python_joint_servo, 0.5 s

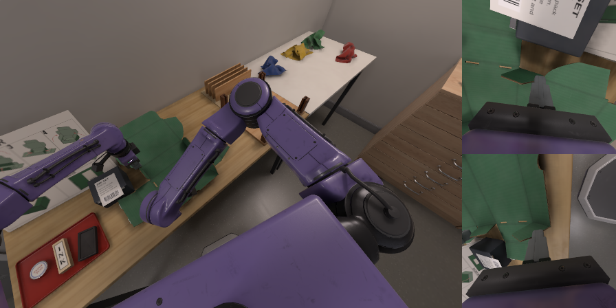R joints 98 -2 63 110 -94 -76 34, 355 100 78, 34 11 -93, -89 -29 -36, 0. L joints 87 32 74 78 -68 -84 -1, 586 172 79, 7 2 -100, 95 30 7, 0. Torso joints 771. Base. Camera 111 -30 693, 48 -24 -84, -45 -89 0
right.servo_j([1.703, -0.028, 1.100, 1.913, -1.636, -1.324, 0.592])
right.gripper.move(0.000)
left.servo_j([1.526, 0.560, 1.292, 1.362, -1.189, -1.470, -0.014])
left.gripper.move(0.000)
torso.move(0.771)
base.move(0.000, 0.000, 0.000)

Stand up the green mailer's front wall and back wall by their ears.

right.servo_j([1.704, -0.065, 0.996, 1.928, -2.024, -1.408, 0.880])
left.servo_j([1.558, 0.576, 1.275, 1.490, -1.117, -1.511, 0.091])
